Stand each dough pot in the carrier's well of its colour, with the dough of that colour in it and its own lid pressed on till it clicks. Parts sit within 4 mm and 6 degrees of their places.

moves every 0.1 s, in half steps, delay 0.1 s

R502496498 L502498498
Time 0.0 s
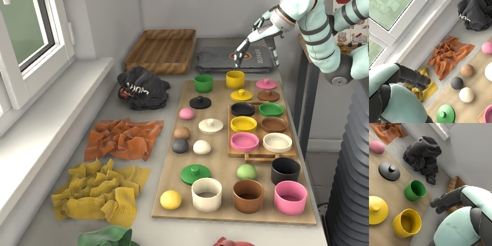C532 R576612575500600500402500518081t513490603i518589604m503590605e644616605 L546594469500600500598500482081t513510603i518411604m503410605e608607481

L500494498500500502500
L494478504500504508500
L483454513497512520500
L473428527495520532500e471494463
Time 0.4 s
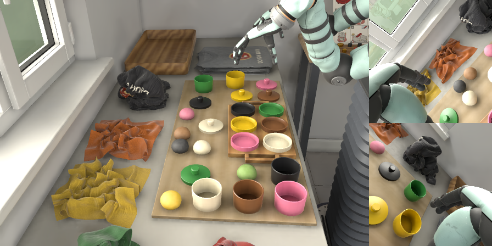C532 R576612575500600500402500518081t513490603i518589604m503590605e644616605 L544591470495600499598504480081t513510603i518411604m503410605e607607481

L468408541492528542500e462490446
L474396557490538548500e457484434
L485394575484548549500e453476420
L498408592478556547500e452470408
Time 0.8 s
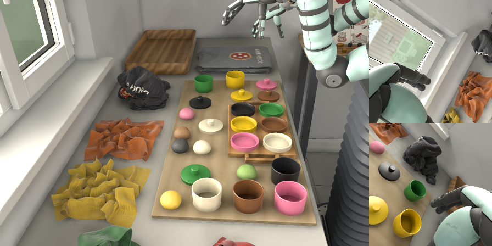C532 R576612575500600500402500518081t513490603i518589604m503590605e644616605 L536570481464593497584531456081t513510603i518411604m503410605e599604471

L514440603472562541500e454462396
L526486603467566529500e462456386
L529536587463564513500e473446379
L526584555464558497500e483440373
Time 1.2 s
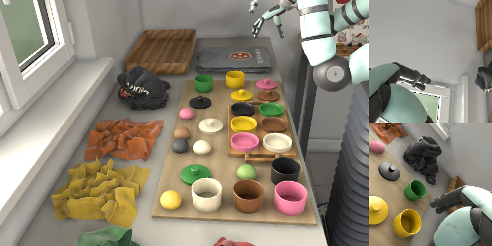C532 R576612575500600500402500518081t513490603i518589604m503590605e644616605 L539562503439579499545532417081t513510603i518411604m503410605e589595450

L520622513467548479500e497436372
L511644466473532465500e511432374
L503648420482514455500e527430377
L499638382492498452500e539430385
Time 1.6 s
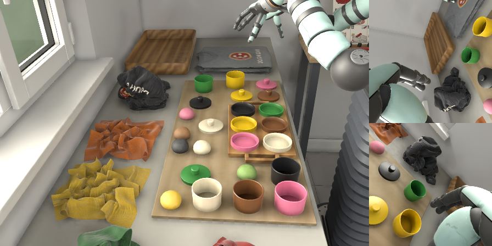C532 R576612575500600500402500518081t513490603i518589604m503590605e644616605 L542590503453588495521505402081t513510603i518411604m503410605e588581422

L494620356502482452500e550434394
L492600340508466458500e558440406
L494576336511458466500e559446422
L496556344511456474500e559456436
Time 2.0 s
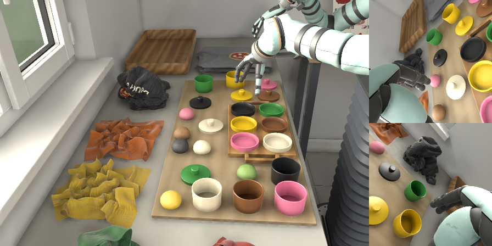C532 R576612574500600500402500518081t513490603i518589604m503590605e644616605 L541616471486599492538498407081t513510603i518411604m503410605e599566398

L498538358511456482500e552462452
L503526380510460488500e546468462
L504516406506468494500e537478473
L504510438504478496500e525486485
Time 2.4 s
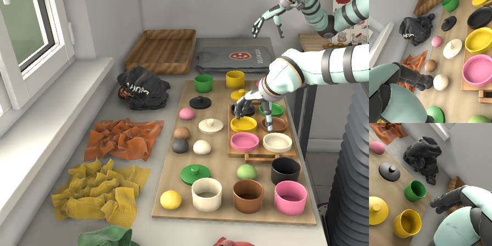C532 R576612574500600500402500518081t513490603i518589604m503590605e644616605 L541625441499600499565500424081t513510603i518411604m503410605e612557386

L503502470502488498500e508496494
hold
hold
hold
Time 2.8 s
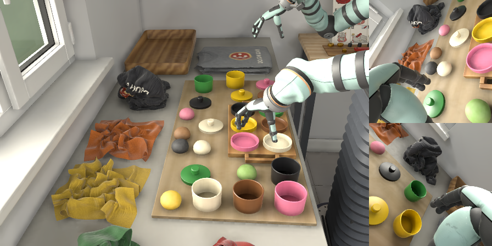C532 R576612574500600500402500518081t513490603i518589604m503590605e644616605 L541626435500600500571500429081t513510603i518411604m503410605e616555383

hold
hold
hold
L506494502
hold
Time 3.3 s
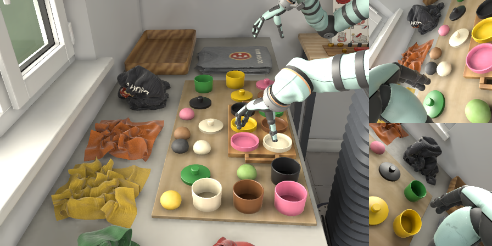C532 R576612574500600500402500518081t513490603i518589604m503590605e644616605 L542626435500600500571500429081t513510603i518411604m503410605e616555383

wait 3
L502494500
Re492500508 Le500506500
R504496500e486502511 Le500510498
R502494502e483502513 Le500514498
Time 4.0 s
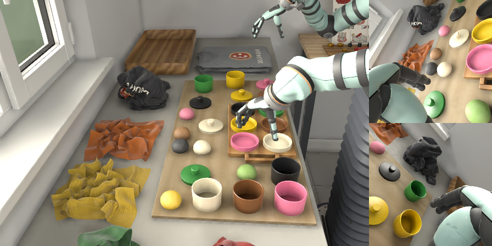C532 R576612574500600500402500518081t513490603i518589604m503590605e643616606 L542625435500600500571500429081t513510603i518411604m503410605e616555383

Re481500515 Le502514498
Re481500519 L504494502e502516498
Re479498523 Le502520496
Re477494527 Le504522496
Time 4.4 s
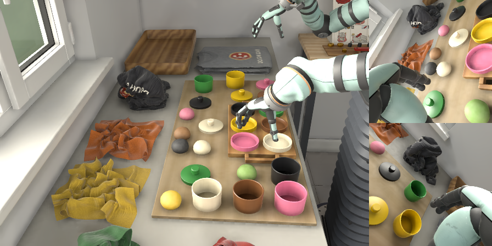C532 R576612574500600500402500518081t513490603i518589604m503590605e639616609 L542625435500600500571500429081t513510603i518411604m503410605e617558382

Re477492529 Le502526496
R502494500e477490529 Le502528496
Re477488527 Le502528498
Re479488527 L502494500e502530498
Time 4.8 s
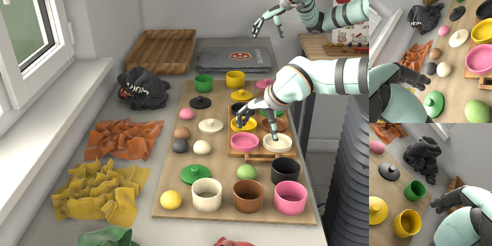C532 R576612574500600500402500518081t513490603i518589604m503590605e635614616 L542625435500600500571500429081t513510603i518411604m503410605e618564381

Re481488525 Le502530498
Re481490521 Le500532498
Re483490519 Le500532498
R504496500e483492517 Le500532500
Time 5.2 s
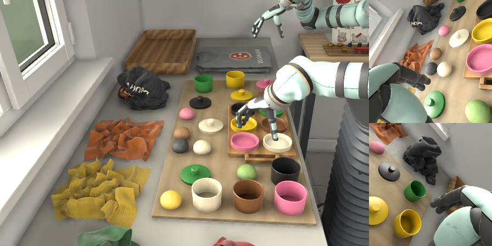C532 R576612574500600500402500518081t513490603i518589604m503590605e631611621 L542625435500600500571500429081t513510603i518411604m503410605e619570380

Re483494515 Le498536500
Re484494513 Le498538500
Re486496512 Le496538500
Re488498510 L502498502e496538502
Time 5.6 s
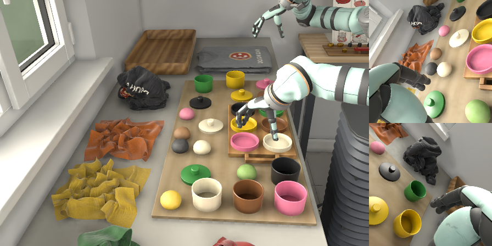C532 R576612574500600500402500518081t513490603i518589604m503590605e627609625 L542625435500600500571500429081t513510603i518411604m503410605e620578380

Re486500508 Le494538502
R502498502e486502508 Le492540502
R502500502e488504506 Le492538502
Re490504502 Le492528502
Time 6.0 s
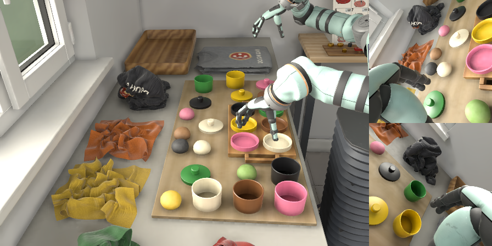C532 R576612574500600500402500518081t513490603i518589604m503590605e625608628 L542625435500600500571500429081t513510603i518411604m503410605e620586380

Re492504500 L504498500e492520502
Le492514502
R502500500 L502500500
hold
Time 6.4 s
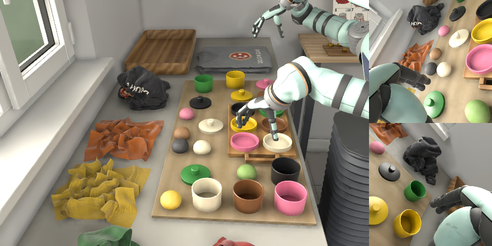C532 R576612574500600500402500518081t513490603i518589604m503590605e624608628 L542625435500600500571500429081t513510603i518411604m503410605e620591380

hold
hold
hold
B500504502
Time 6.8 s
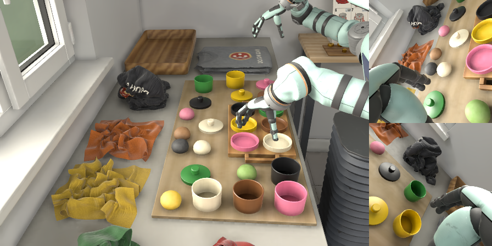C532 R576612574500600500402500518081t513490603i518589604m503590605e624608628 L542625435500600500571500429081t513510603i518411604m503410605e619591380

B500516506
L502500496 B500532511
B499543516
B499546517
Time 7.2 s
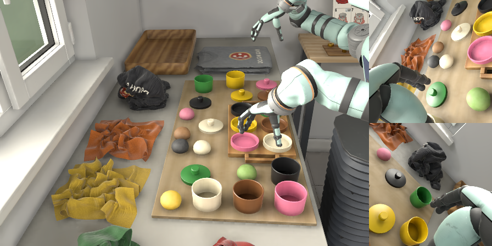C532 R573612564500600499401500516081t513490603i518589604m503590605e620608620 L542625424500600499572500431081t513510603i518411604m503410605e620591372

B499542516
B499530511
B500514505
hold
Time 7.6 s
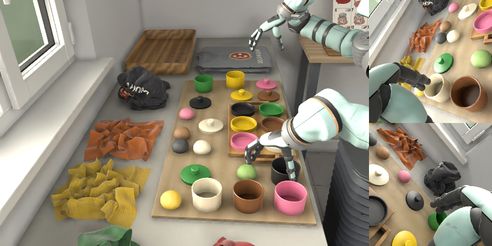C532 R568611540500600501401500511081t513490603i518589604m503590605e612608600 L543626399500600501575501434081t513510603i518411604m503410605e624591352

hold
hold
hold
hold
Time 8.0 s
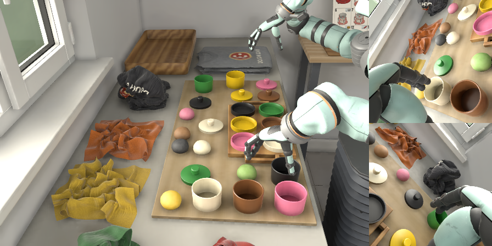C532 R568612543500600500401500511081t513490603i518589604m503590605e612608599 L543625402500600500575500434081t513510603i518411604m503410605e624591351

hold
hold
hold
hold
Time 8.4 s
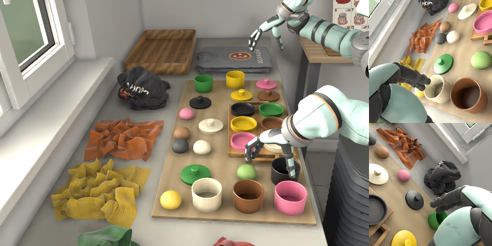C532 R567612542500600500401500511081t513490603i518589604m503590605e611608599 L543625401500600500575500434081t513510603i518411604m503410605e624591351

E499499
E489485
E471461
E455439
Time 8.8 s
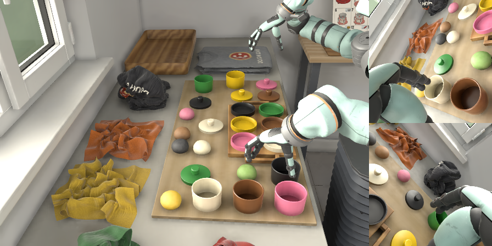C532 R568612542500600500401500511081t513490603i518589604m503590605e612608599 L543625401500600500575500434081t513510603i518411604m503410605e624591351

E452436
E465454
hold
hold
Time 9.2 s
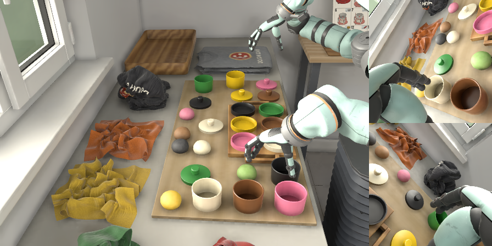C532 R568612542500600500401500511081t513490603i518589604m503590605e612608599 L543625401500600500575500434081t513510603i518411604m503410605e624591351

hold
hold
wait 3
Re513484507
Re527462511
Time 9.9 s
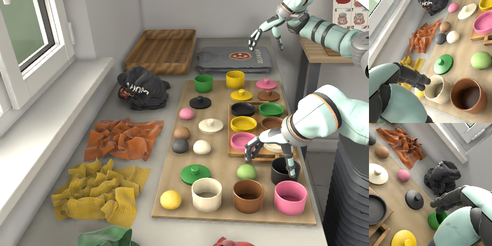C532 R568612542500600500401500511081t513490603i518589604m503590605e612608599 L543625401500600500575500434081t513510603i518411604m503410605e624591351

Re536452512
Re537448510
Re537448506
Re551434506
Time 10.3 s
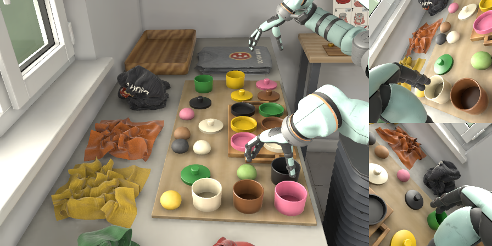C532 R568612542500600500401500512081t513490603i518589604m503590605e618600601 L543625401500600500575500434081t513510603i518411604m503410605e624591351

Re565414507
Re542446499
Re526462495
hold
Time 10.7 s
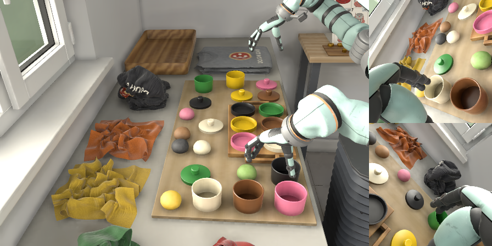C532 R568612542501600500401500511081t513490603i518589604m503590605e628587602 L543625401500600500575500434081t513510603i518411604m503410605e624591351

hold
hold
hold
hold
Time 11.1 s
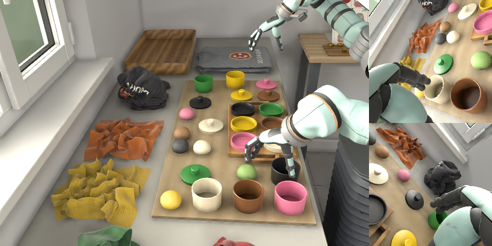C532 R567612542500600500401500511081t513490603i518589604m503590605e630584602 L543626401500600500575500434081t513510603i518411604m503410605e624591351

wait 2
Ri501500500m501500500
Ri502500500
Rm502500500
hold
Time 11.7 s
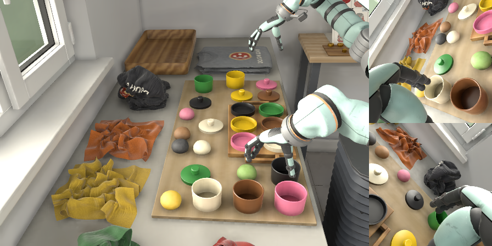C532 R567612542500600500401500512081t513490603i519589604m504590605e630584602 L543625401500600500575500434081t513510603i518411604m503410605e624591351

hold
hold
hold
hold
Li501500500
Lm501500500
Li502500500
Lm502500500
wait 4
R483504496t500504501i500492501m500495500 L517510510
R461514492t500510501i500487501m500489500 L535526520500502500500
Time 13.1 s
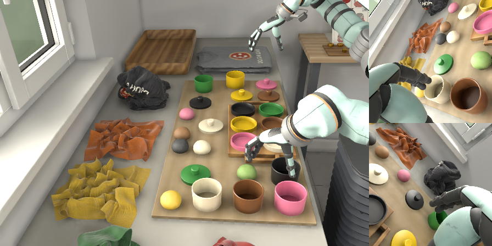C532 R568612542500600500401500512081t513490603i520589604m505590605e630584602 L543625401500600500575500434081t513510603i520411604m505410605e624591351

R440524487t500511501i500486501m500488500 L548544529500504500500
R424530485t500512500i500496500m500488500 L557558538500504500500
R415534482t500504500i500496500m500495500 L557564538500504500500
R413536482t500504500m500496500e436522467 L550564532500504500500
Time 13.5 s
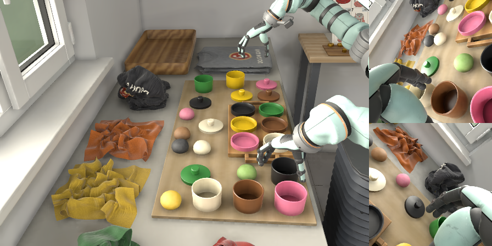C532 R554617539501600500401501512063t513501605i520575606m505578605e619587598 L552635407500600500574500432081t513510603i520411604m506410605e630591350

R415536482t500504500i500496500 L535556522500504500500
R415536482t500502500i500499500 L519542512
R413540482t500504500i500499500m500498500 L509522505
R413540482t500499500i500501500m500499500 L504504502
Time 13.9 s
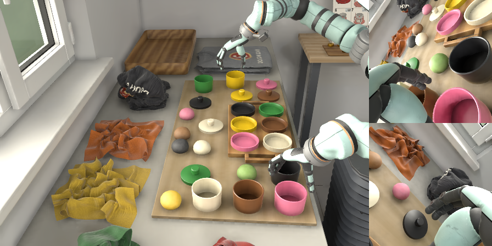C532 R535626535501600500401501512055t513505605i520573606m505574605e605592590 L560648412499600500572500431081t513510603i520411604m506410605e632591350

R416542484
R418544483t500499500m500501500
R420544483
R422548483
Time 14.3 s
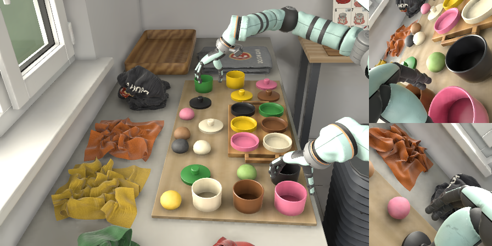C532 R515636531501600500401501512056t513505605i520574606m505573605e593600579 L560649412500600500572500431081t513510603i520411604m506410605e632591350

R426552484
R436554487
R459546493
R481538496
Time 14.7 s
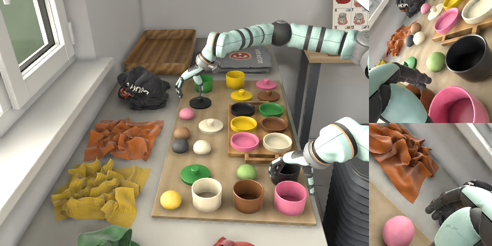C532 R499648528501600500401501512056t513505605i520574606m505574605e585608566 L560649412500600500572500431081t513510603i520411604m506410605e632591350

R494520499
hold
hold
hold
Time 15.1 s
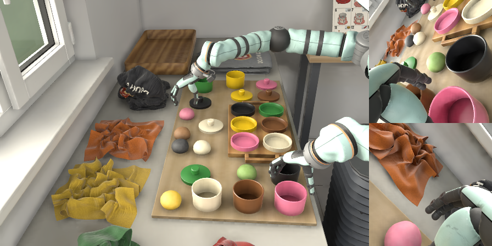C532 R496653527500600500401500512056t513505605i520574606m505574605e583612563 L560649412500600500572500430081t513510603i520411604m506410605e632591350

hold
R504496502
R506494503 L500498502
hold
hold
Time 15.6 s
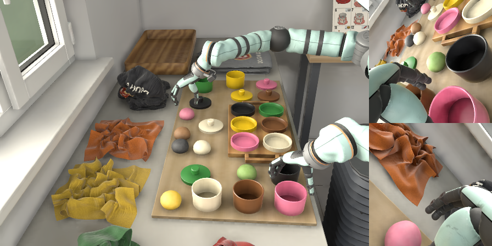C532 R496653527500600500401500511056t513505605i520574606m505574605e584612564 L560649412500600500572500431081t513510603i520411604m506410605e632591350

hold
L502514500
L502530500t500498501i500505501m500503500
L502534502t500492501i500508501m500508500
L502528502t500488501m500512500
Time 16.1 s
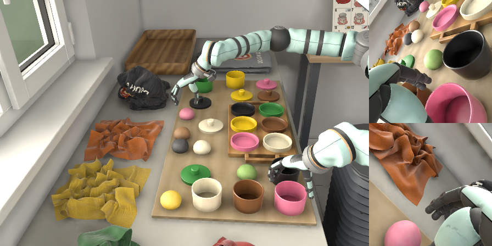C532 R496653527500600500401500511056t513505605i520574606m505574605e584612564 L560653412500600500572500431081t513510603i520412605m506411605e631591350

L502518502i500505500m500506500
L502508502t500500501i501500500m500505500
Lt501498501i500502500m500501500
Lt501496501i500505501m500504500
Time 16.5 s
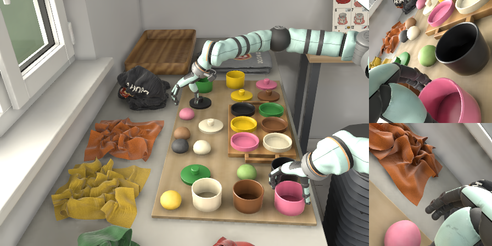C532 R496653527500600500401500511056t513505605i520574606m505574605e584611564 L560657412500600500572500430075t512506605i520418605m505418605e629592350

Lt501491502i499506501m500504500
L502494500t500491502
L502474502500498500500t500489502i499507501m500506500
L500448504500496500500
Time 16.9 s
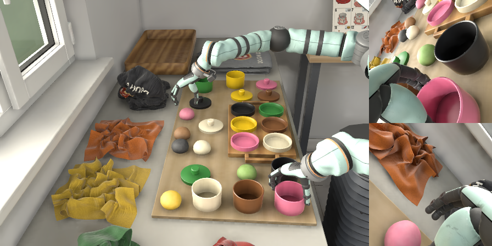C532 R496653527500600500401500511056t513505605i520574606m505574605e584612564 L560658412500600500572500430074t513506605i520419605m505419605e629592350

L499424512500492500500
L497408527500488500500t499491502
L489410548500486500500
L481422565500484500500
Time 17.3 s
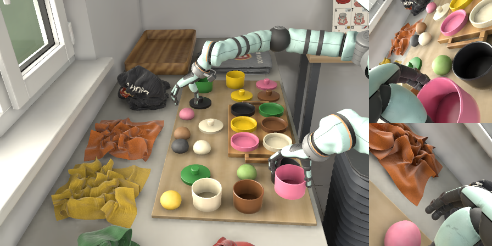C532 R496653527500600500401500511056t513505605i520574606m505574605e584611564 L559643415500600500576500435074t513506605i520419605m505420605e630590350

L477440579500484500500
L474458592500486502500e392506537
L473478600500486502500e387500551
L476494601502484502500
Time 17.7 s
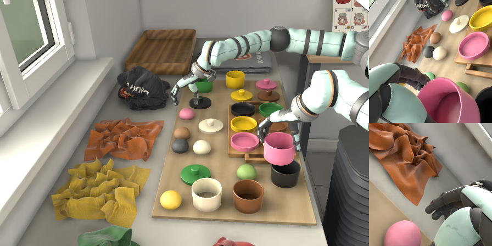C532 R496653527500600500401500512056t513505605i520574606m505574605e584612564 L554630431500600499583499444074t512507604i520419605m505420605e611592355

L476508601502484500500
L473518598500486500500
L473528596500486502500
L477536593502486502500
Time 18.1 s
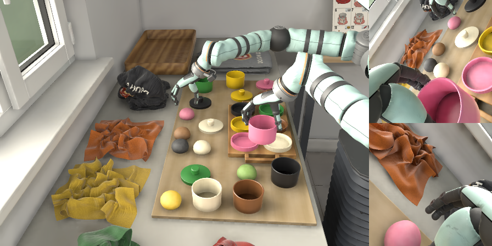C532 R496653527500600500401500511056t513505605i520574606m505574605e584611564 L547631454501600499589499454074t512507604i520419605m505420605e588592371

L480546585502486502500
L480554575500486502500t501490502
L488552550500490500500
L495544523502494500500
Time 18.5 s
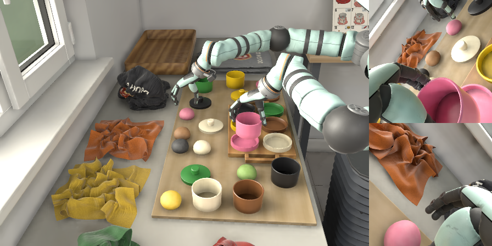C532 R496653527500600500401500511056t513505605i520574606m505574605e584611564 L542641473500600499593500464074t512507604i520419605m505420605e574596390

L501526506502496500500
hold
hold
hold
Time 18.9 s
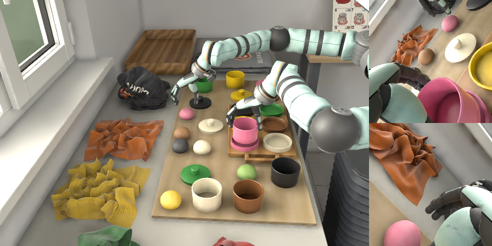C532 R496653527500600500401500511056t513505605i520574606m505574605e584611564 L541648476500600500594500467074t513506605i520419605m505420605e572599394

hold
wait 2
L502496498
hold
hold
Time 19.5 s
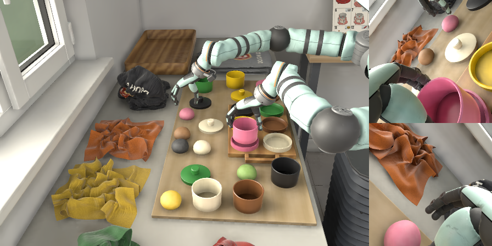C532 R496653527500600500401500511056t513505605i520574606m505574605e584611564 L541648476500600500594500467074t513506605i520419605m505420605e572599393

hold
R504514500 L502508502
R504530500 L502518502t500494501i499505500m500504500
R502536500 L502522502t500498500i500502500m500501500
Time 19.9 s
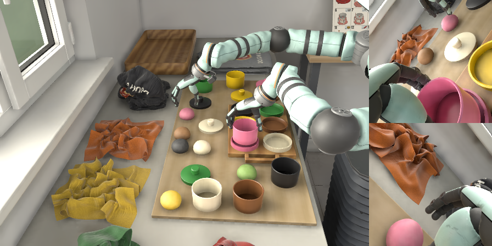C532 R496656527500600500401500512056t513505605i520574606m505574605e584612564 L541649476500600500594500467074t513506605i520419605m505420605e572599394

R502532500t500502500i500498500m500497500 L502522500t500501500i500499500m500499500
R504520500t500508500i500493500m500492500 L504514500t500501500i500498500m500498500
R504506500t500512500i500489500m500488500 L504504500t500501500i500497500m500498500
Rt500511500i500489500m500489500 Lt500501500i500497500m500497500
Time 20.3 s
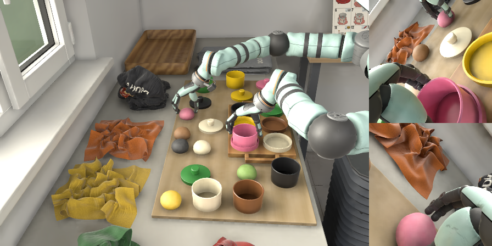C532 R496662527500600500401500512048t513509605i520570606m505569605e584616564 L541654476500600500594500467078t513508604i520418605m505419605e571602394

Rt500502500i500501500m500500499 Lt500502499i500497500m500496500
Rt500505500i500502500m500500499 Li500498500
Rt500506499 L502494500i500497500m500495500
Rt500508499i500497499m500496499 L502474498t500499500
